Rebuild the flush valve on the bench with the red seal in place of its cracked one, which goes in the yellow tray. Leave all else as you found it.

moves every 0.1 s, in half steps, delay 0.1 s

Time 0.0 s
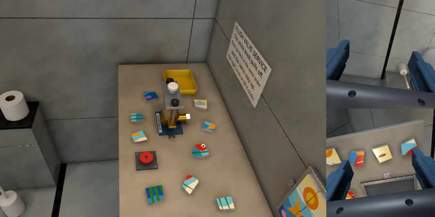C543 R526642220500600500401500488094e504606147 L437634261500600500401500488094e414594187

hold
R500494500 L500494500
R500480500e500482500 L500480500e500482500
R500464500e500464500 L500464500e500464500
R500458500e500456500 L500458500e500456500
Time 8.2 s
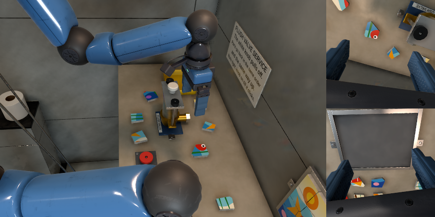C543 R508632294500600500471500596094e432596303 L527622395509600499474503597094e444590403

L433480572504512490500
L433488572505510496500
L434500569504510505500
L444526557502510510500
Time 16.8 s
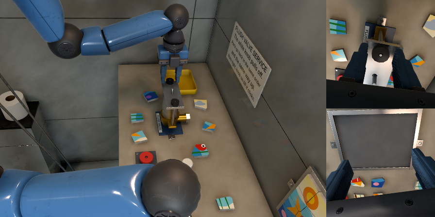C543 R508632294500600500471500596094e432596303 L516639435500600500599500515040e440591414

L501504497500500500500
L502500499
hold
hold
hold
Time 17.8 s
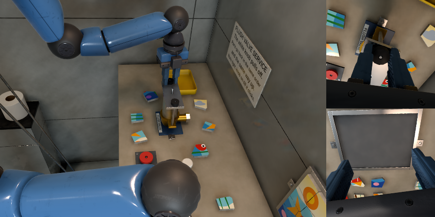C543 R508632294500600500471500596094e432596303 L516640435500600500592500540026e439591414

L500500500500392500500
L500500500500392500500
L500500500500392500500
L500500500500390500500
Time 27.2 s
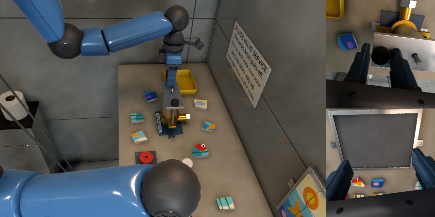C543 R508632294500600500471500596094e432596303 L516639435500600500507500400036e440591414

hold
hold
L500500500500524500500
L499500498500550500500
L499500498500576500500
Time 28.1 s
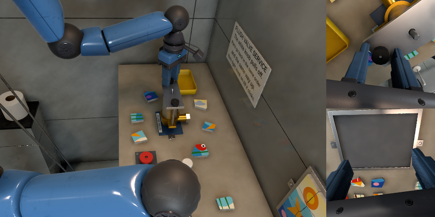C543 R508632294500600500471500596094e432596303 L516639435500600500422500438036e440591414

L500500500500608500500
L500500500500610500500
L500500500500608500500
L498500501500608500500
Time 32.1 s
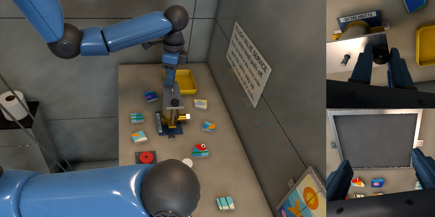C543 R508632294500600500471500596094e432596303 L516639435500600500503500600026e439591414

L502498499500390500500
L502498499500392500500
L502498499500392500500
L502498499500392500500
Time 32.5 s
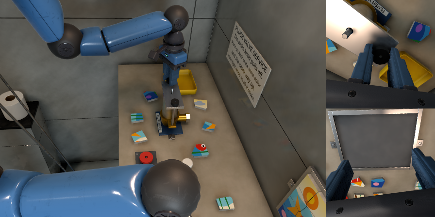C543 R508632294500600500471500596094e432596303 L516639435500600500435500576026e439591414

L502498499500392500500
L502498499500392500500
L502498499500392500500
L500498500500392500500
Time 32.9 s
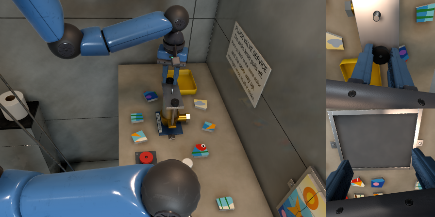C543 R508632294500600500471500596094e432596303 L516639435500600500400500494026e440591414

L500498500500390500500
L500498500500390500500
L500498500500392500500
L500498500500392500500
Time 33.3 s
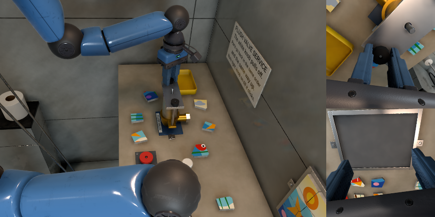C543 R508632294500600500471500596094e432596303 L516639435500600500438500422026e440591414

L500498500500396500500
L500498500500414500500
L500498500500438500510
L500498500500462500500
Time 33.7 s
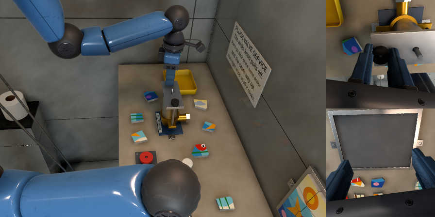C543 R508632294500600500471500596094e432596303 L516639435500600500493500400026e440591414

L500498500500482500500
L500498500500492500500
L499500498500498500500
hold
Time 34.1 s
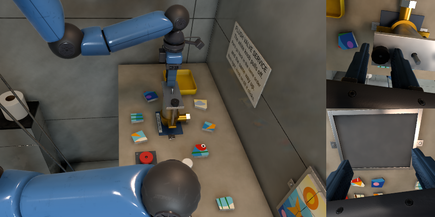C543 R508632294500600500471500596094e432596303 L516639435500600500507500400036e440591414

hold
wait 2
L500500500500524500500
L500500500500550500500
L500500500500576500500
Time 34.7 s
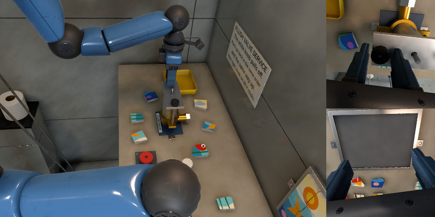C543 R508632294500600500471500596094e432596303 L516639435500600500499500400036e440591414

L500500500500598500500
L500500500500606500500
L500498500500608500500
L500498500500608500500
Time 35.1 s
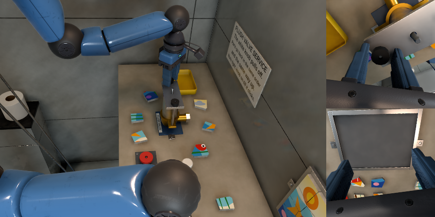C543 R508632294500600500471500596094e432596303 L516639435500600500436500423036e440591414

L500500500500608500500
L498500501500608500500
L498500501498608501500
L500500500498608501500
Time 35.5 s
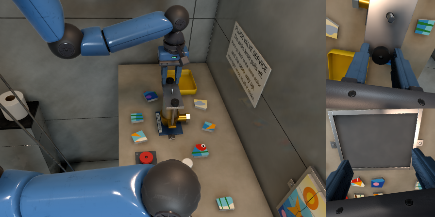C543 R508632294500600500471500596094e432596303 L516639435500600500400500495036e440591414

L500500500500608500500
L500500500500608500500
L500500500500610500500
L500498500500610500500
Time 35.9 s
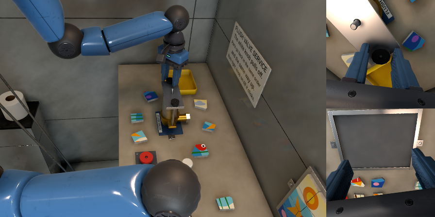C543 R508632294500600500471500596094e432596303 L516639435500600500437500577036e440591414

L500498500500608500500
L500500500500608500500
L500500500500608500500
L500500500500608500500
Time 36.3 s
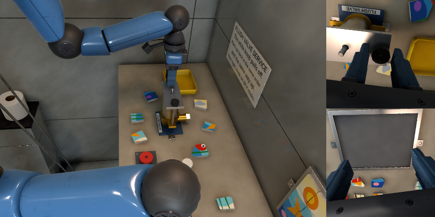C543 R508632294500600500471500596094e432596303 L516639435500600500505500600036e440591414

L500500500500608500500
L500500500500608500500
L500500500500608500500
L500500500500608500500
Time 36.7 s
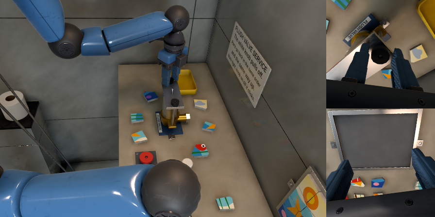C543 R508632294500600500471500596094e432596303 L516639435500600500577500564036e440591414

L500500500500608500500
L500498500500608500500
L500498500500608500500
L499500498500610500500
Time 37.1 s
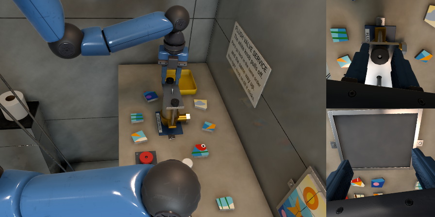C543 R508632294500600500471500596094e432596303 L516639435500600500599500487036e440591414

L497500499500606500500
L498500501500586500500
L500500500500562500480
L500500500500536500500
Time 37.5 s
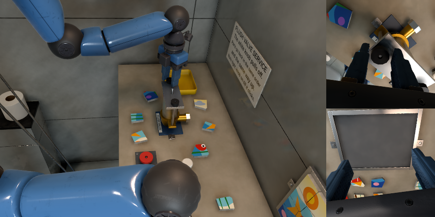C543 R508632294500600500471500596094e432596303 L516639435500600500558500419036e440591414

L500498500500514500500
L500498500500484500500
L502500499500454500500
L500498500500424500500
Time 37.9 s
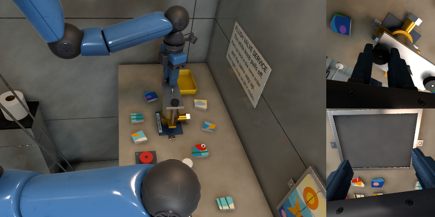C543 R508632294500600500471500596094e432596303 L516639435500600500558501418026e440591414

L500498500499402498500
L500498500500394500500
L502498499500392500500
L502498499499392498500
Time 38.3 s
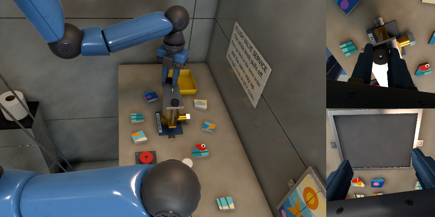C543 R508632294500600500471500596094e432596303 L516639435499600500598501478026e440591414

L502498499500392500500
L502498499500390500500
L502498499502390499500
L500498500500392500500
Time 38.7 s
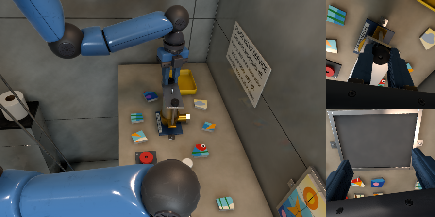C543 R508632294500600500471500596094e432596303 L516639435500600500587501549026e440591414

L502498499500392500500
L502498499502392499500
L502498499502392499500
L502498499500392500500
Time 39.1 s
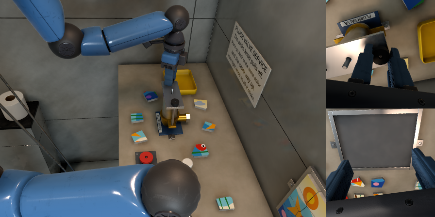C543 R508632294500600500471500596094e432596303 L516639435499600500513500599026e440591414

L502498499502392499500
L502498499502392499500
L502498499500392500500
L500498500500390500500
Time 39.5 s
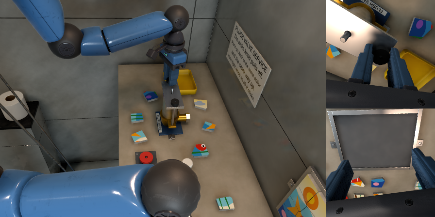C543 R508632294500600500471500596094e432596303 L516639435500600500435500576026e440591414

L500498500500390500500
L502498499500392500500
L502498499500392500500
L502498499500392500500
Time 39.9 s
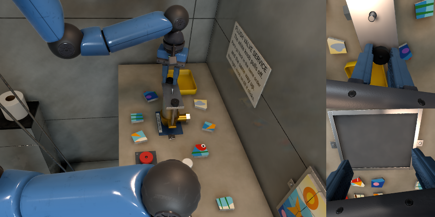C543 R508632294500600500471500596094e432596303 L516639435500600500401500514026e440591414

L502498499501392502500
L502498499501392502500
L502498499500392500500
L502498499500390500500
